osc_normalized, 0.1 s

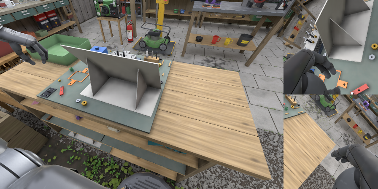R 372 -330 393, 0 0 -100, 97 26 0, 96, tips 15 -12 123, 21 106 124, 4 106 125, -13 107 122, -28 104 102. L 365 630 211, -1 0 -100, -68 73 0, 27, tips 15 -26 125, 24 -68 125, 6 -68 125, -10 -41 66, -21 -39 60. Base. Head 20 45. Camera 95 29 491, 62 24 -74, 34 -94 -2

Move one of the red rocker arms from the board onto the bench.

[-0.002, 0.001, 0.001, 0.000, 0.000, 0.000, -1.00, 0.000, 0.000, 0.000, 0.000, 0.000, 0.000, 0.000, 0.000, 0.000, 0.000, 0.000, 0.000, 0.000, 0.000, 0.000, 0.001, 0.000, -0.124, 0.000, 0.000, 0.000, 0.44, 0.000, 0.000, 0.000, 0.000, 0.000, 0.000, 0.000, 0.000, 0.000, 0.000, 0.000, 0.000, 0.000, 0.000, 0.000, 0.000, 0.000, 0.000, 0.000, 0.000]
